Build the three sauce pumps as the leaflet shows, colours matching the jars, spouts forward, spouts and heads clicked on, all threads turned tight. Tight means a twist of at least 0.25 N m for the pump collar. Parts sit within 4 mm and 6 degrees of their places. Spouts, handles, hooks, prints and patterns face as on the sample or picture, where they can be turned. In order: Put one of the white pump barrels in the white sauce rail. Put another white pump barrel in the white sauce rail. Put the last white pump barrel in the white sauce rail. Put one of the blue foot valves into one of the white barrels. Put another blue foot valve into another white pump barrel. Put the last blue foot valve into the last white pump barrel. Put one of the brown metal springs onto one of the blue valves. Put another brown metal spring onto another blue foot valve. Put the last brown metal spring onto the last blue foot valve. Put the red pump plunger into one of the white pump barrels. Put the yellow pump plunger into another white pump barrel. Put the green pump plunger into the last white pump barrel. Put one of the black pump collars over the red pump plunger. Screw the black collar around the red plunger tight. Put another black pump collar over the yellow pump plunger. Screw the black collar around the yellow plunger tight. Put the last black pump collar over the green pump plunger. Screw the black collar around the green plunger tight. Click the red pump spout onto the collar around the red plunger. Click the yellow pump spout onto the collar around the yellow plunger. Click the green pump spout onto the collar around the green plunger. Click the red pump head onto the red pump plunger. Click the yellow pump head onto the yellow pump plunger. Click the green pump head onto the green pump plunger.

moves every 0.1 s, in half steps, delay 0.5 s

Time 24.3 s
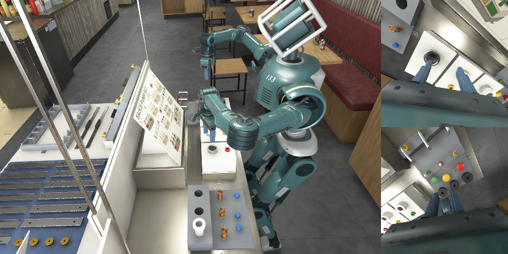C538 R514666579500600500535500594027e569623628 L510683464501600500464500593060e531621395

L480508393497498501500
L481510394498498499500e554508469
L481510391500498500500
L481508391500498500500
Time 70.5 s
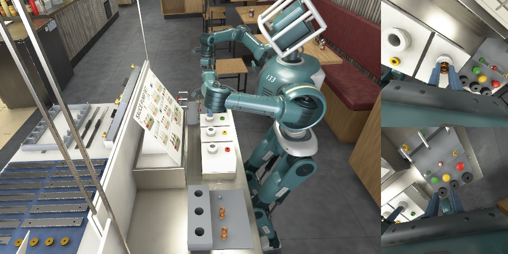C538 R514666579500600500535500594027e569623628 L514688518501600499471501596019e516619444

hold
hold
hold
hold
L500492500
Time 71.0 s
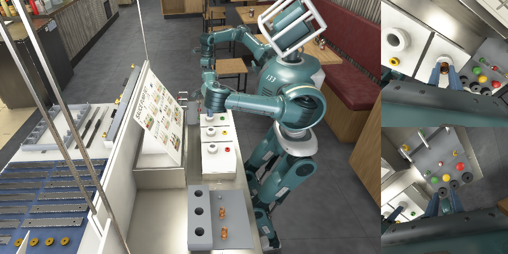C538 R514666579500600500535500594027e569623628 L514688518501600499471501596029e516619445

L498476499
L499466487
L500462464
L501472436
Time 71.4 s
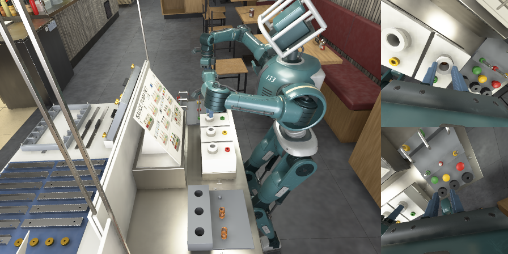C538 R514666579500600500535500594027e569623628 L514688518501600499471501596035e516619445

L501488412500498500500
L501500397e514492399
L501504393500498500500e522494395
L502504396e528500396
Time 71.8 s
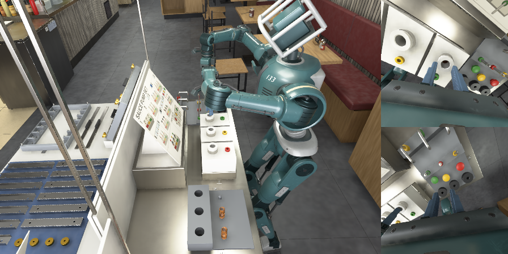C538 R514666579500600500535500594027e569623628 L514683516501600499471501596035e516617443

L502504396e536504399
L501504393498498499500
L501504393
L501504393498498499500
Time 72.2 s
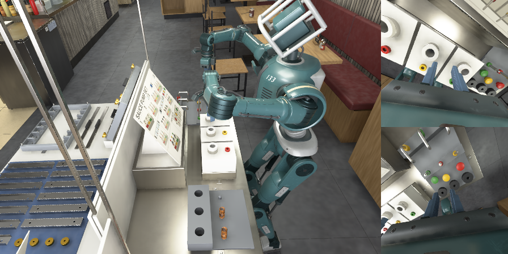C538 R514666579500600500535500594027e569623628 L514681497501600500470500595035e519614425

L501504393
L502506396500498500500
L502512396e580520423
L500516395498498499500e580522433
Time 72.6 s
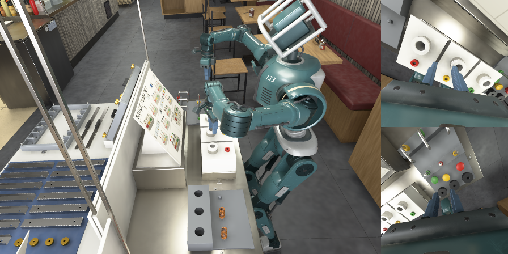C538 R514666579500600500535500594027e569623628 L515682471501600500469500595035e530616398

L500518395e581528443
L502524396498498499500e584530450
L501528397e585528455
L502532398499498502500
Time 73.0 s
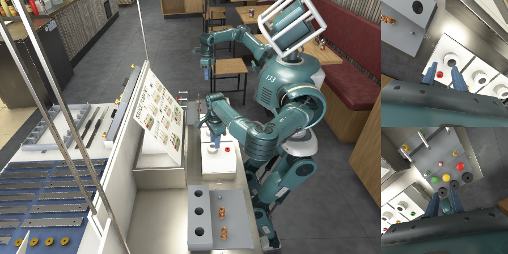C538 R514666579500600500535500594027e569623628 L516683448501600501467499595035e546621379

L503536401
L502540403498498499500
L502544403
L501548415
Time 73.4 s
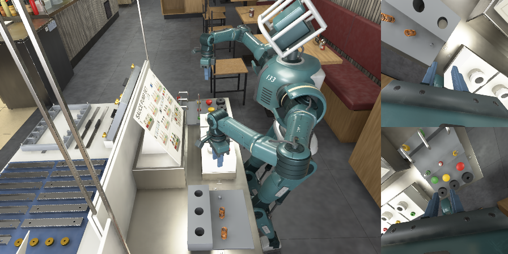C538 R514667579500600500535500594027e569623628 L517688428501600501466499594035e560626370

L500552438
L501546462499498502500
L501532484
L501520496
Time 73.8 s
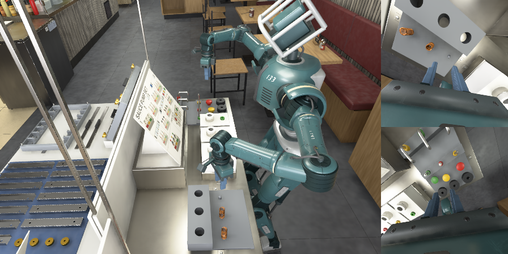C538 R514666579500600500535500594027e569623628 L518696407501600501465499594035e577632365

hold
hold
L500500500
hold
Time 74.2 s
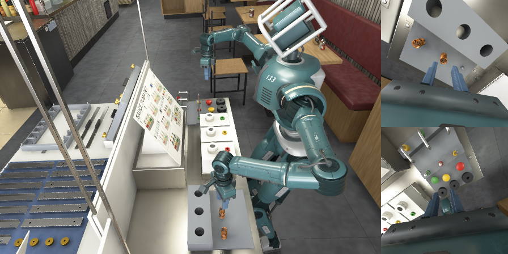C538 R514666579500600500535500594027e569623628 L518706395501600501464499593035e584635363

hold
L499510502
L499520502
L500528500
L498530499
L500528500
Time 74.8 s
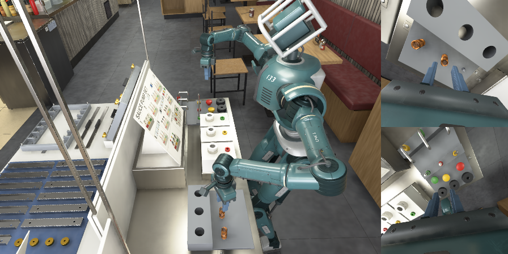C538 R514666579500600500535500594027e569623628 L518708395500600501464499593035e584635363

L500522500
L500514500
L500508500
hold
